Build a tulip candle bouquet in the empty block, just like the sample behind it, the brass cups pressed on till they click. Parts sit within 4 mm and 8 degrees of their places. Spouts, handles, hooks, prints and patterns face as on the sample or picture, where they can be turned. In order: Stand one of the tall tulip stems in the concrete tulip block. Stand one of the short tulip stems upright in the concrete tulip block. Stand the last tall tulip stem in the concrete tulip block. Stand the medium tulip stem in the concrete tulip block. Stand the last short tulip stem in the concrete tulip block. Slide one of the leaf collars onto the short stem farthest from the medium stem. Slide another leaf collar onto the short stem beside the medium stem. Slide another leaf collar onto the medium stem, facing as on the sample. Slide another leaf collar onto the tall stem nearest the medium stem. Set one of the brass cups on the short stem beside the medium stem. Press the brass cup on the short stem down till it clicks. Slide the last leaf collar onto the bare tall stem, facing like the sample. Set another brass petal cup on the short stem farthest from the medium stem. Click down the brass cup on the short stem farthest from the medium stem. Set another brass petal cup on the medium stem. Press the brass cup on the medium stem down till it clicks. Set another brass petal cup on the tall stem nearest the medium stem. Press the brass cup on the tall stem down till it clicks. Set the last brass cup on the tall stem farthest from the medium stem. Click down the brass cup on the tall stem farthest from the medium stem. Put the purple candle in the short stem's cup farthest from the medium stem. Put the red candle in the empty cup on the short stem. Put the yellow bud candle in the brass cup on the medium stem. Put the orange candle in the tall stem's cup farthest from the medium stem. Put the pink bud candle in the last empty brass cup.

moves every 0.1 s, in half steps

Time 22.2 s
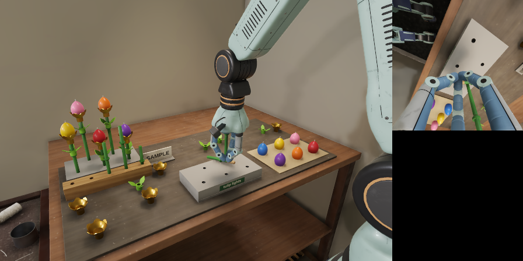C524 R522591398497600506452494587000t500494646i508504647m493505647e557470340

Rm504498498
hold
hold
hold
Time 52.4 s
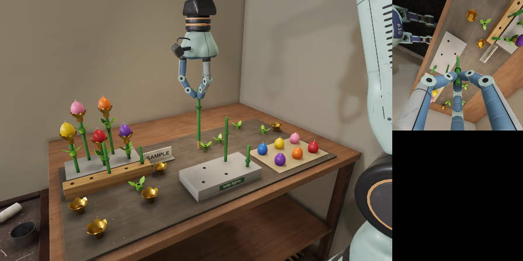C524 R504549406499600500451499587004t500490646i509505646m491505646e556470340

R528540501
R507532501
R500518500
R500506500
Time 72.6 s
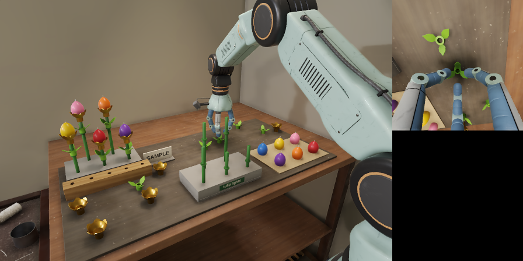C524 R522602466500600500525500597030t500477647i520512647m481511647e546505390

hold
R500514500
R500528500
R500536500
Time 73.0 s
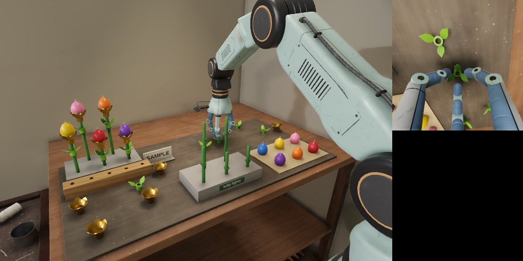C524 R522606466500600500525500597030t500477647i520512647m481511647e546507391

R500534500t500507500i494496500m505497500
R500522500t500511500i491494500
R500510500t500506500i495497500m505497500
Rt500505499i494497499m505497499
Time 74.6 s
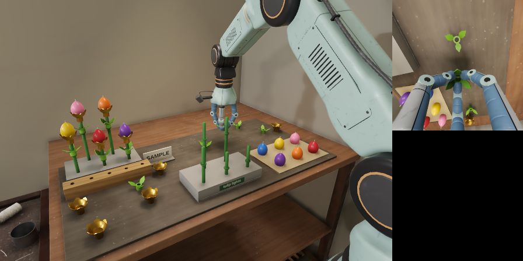C524 R525592456500600501524499597011t500488646i512507646m488507645e548495382

R522440421500498500500
R522444416
R522448414497498499500
R522452414497496499500
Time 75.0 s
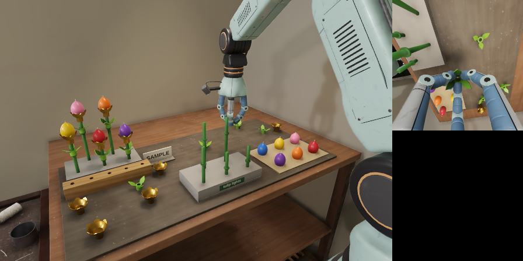C524 R530580437500600501522499598011t500488646i512507646m488507645e553481365

R524454413
R523454411497498499500
R524458408497496499500
R523466411
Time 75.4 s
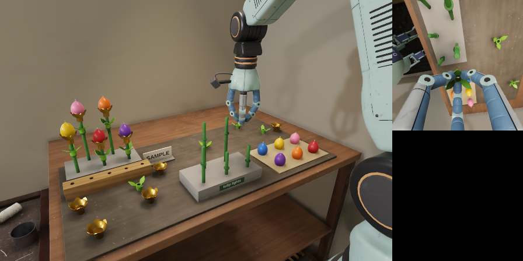C524 R535571418499600501520499598011t500488646i512507646m488507645e559471346

R521490424
R517516442
R508528469
R502530490
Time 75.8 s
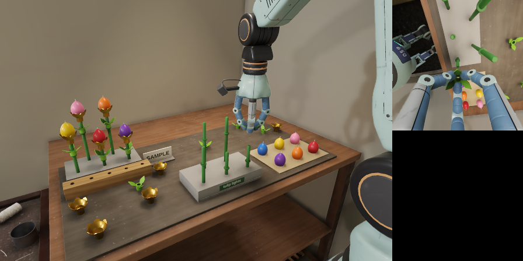C524 R538574407500600501520499598011t500488646i512507646m488507645e562468335

R500520500500498500500
hold
hold
hold
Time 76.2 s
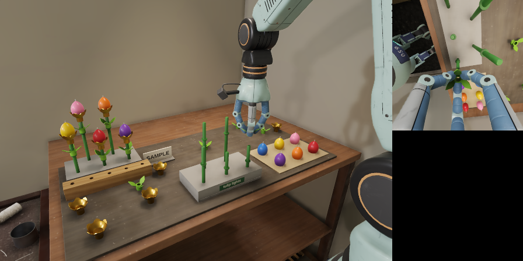C524 R538576407500600501519499598011t500488646i512507646m488507645e562469336

R500516500500506500500
R500532500500512500500
R500536500
R500530500
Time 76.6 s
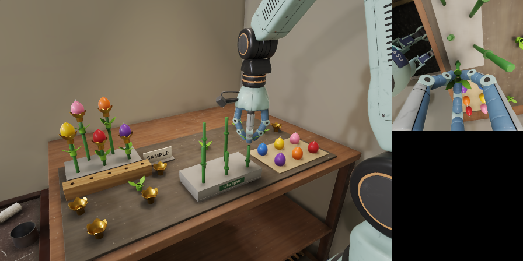C524 R538582407500600501524499597011t500488646i512507646m488507645e561469339

R500526500
R500526500
R500536500
R500546500
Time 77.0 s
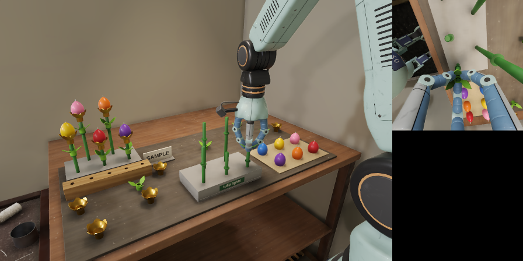C524 R538589407500600501524499597011t500488646i512507646m488507645e559471343

R500548500
R500542500m514493493
R500524500
hold
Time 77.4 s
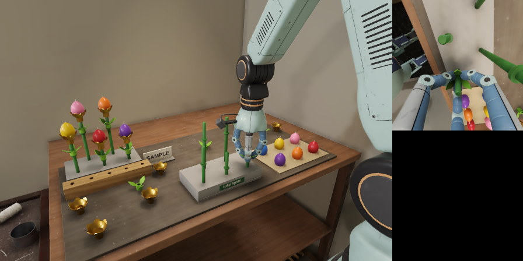C524 R538596408500600501524499597011t500488646i512507646m487507646e557473349

hold
hold
Rt500509496i488493493m511495495
Rt500503499i496497498m504498499
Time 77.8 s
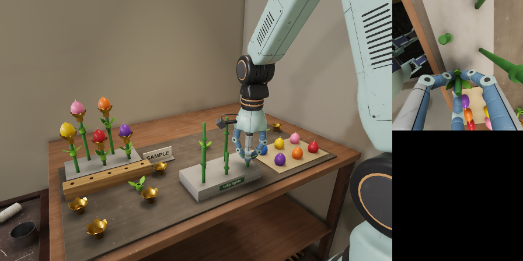C524 R538596408500600501524499597012t500488646i512507646m487507646e557473349

R500498500t500499500i501500500m499500500
R500496500t500497500i503502500m497501500
R500478500t500495500i504502500m496502500
R500456500t500492500i506504500m493504500
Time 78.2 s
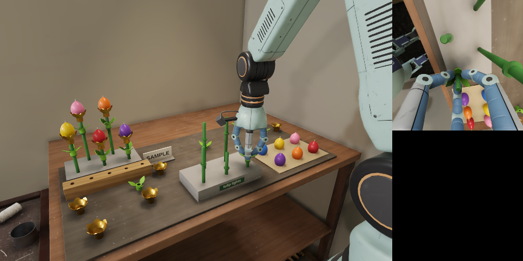C524 R538593408500600501524499597019t500483646i515509646m484509646e558472347

R501432502i505503500m496503500
R500420509500498500500t500495500i504502500m497502500
R498432530499486498500
R496458552499472498500
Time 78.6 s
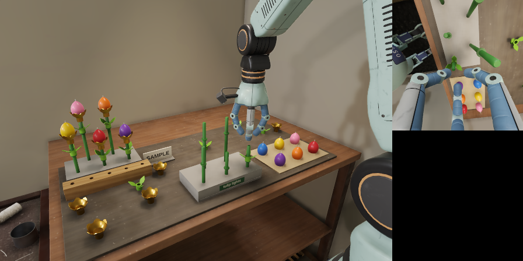C524 R538578412500600501517499599030t500477646i520511646m480511646e561470341

R488484558500466500500
R482500552500466500500
R480506544500466500500
R478508539500464500500
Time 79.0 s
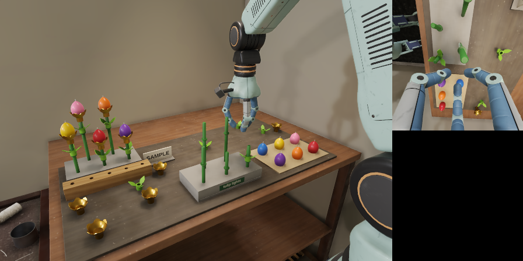C524 R534577422500600501494499600030t500477646i520511646m480511646e558473349

R474512536500464500500
R474514536502464499500
R471516535502464499500
R470516534500466500500
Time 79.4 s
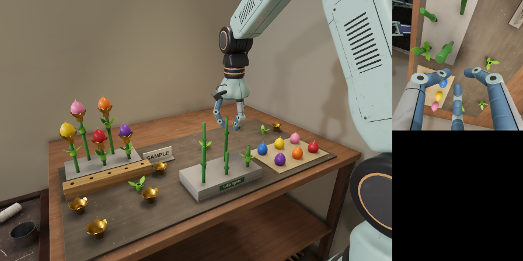C524 R528581431501600501463500593030t500477646i520511646m480511646e554477357

R469516532500466500500
R469516532501466502500
R468518533501464502500
R467518536500464500500
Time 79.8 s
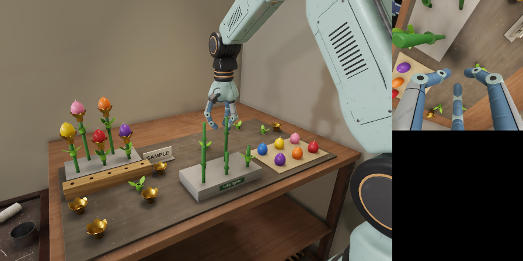C524 R521584438500600500440500580030t500477646i520511646m480511646e550482365

R463520537500466500500
R461524538500466500500
R461530541503464501500
R461538546503466501500
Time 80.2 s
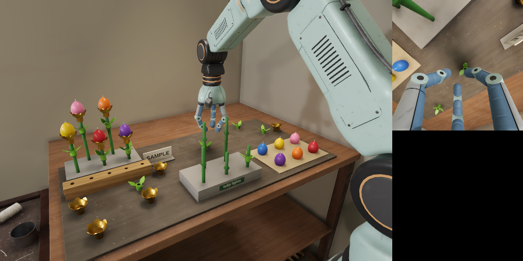C524 R512590447500600501421500561030t500477646i520511646m480511646e545490374

R468550542500474500500
R475558534500482500500
R487550518501490502500
R496534505
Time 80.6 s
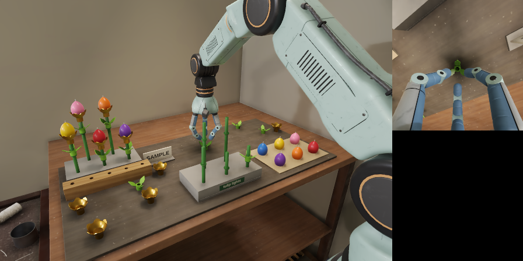C524 R508601453500600500414500551030t500477646i520511646m480511646e541499382

R500518500
hold
hold
hold
R501514497
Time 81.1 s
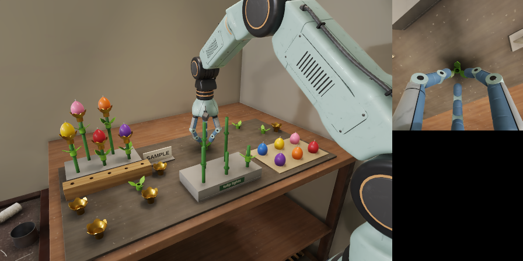C524 R508603453500600501414499552030t500477646i520511646m480511646e540500383

R501528497
R500534500
R500532500t500505500i495497500m505497500
R500522500t500503500i499499500m501499500
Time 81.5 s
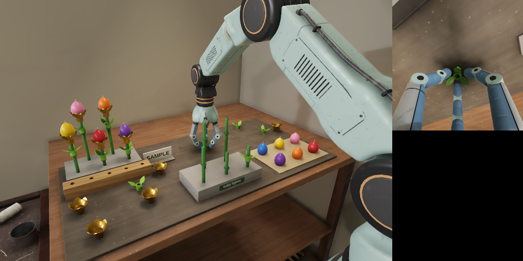C524 R508609453500600501414500552029t500478646i519511646m481511646e539503384

R500510500t500505498i493496497m507496497
Rt500504500i496498500m504498500
hold
hold
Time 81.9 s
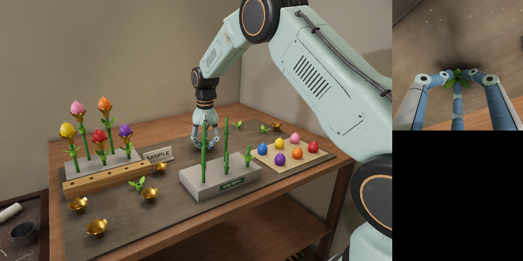C524 R508611453500600501414499552017t500483646i514508646m486508646e539503385

Rt500504501i497498501m503498501
Rt500502499i497498498m503498498
Rt500507497i490494495m510494495
R500498500t500511494i485491491m515491491
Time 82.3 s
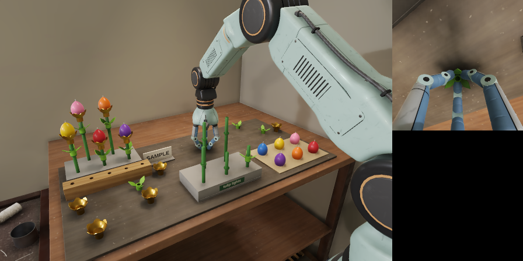C524 R508610453500600501414499552013t500485646i513507646m488507646e539503385

R500480500t500512494i485492491m515492491
R499456498
R499434489
R500420478
